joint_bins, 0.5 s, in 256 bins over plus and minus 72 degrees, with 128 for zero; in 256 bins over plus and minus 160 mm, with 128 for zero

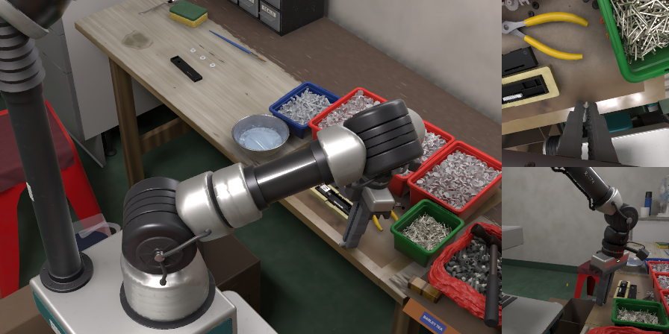R joints 34 65 48 99 -51 53 -120, 477 23 15, -19 8 -98, -40 -91 0, 7. Torso joints 148. Camera -411 -783 1304, 45 58 -67, 78 -62 -1

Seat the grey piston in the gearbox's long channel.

130 122 131 131 131 129 129 12 128
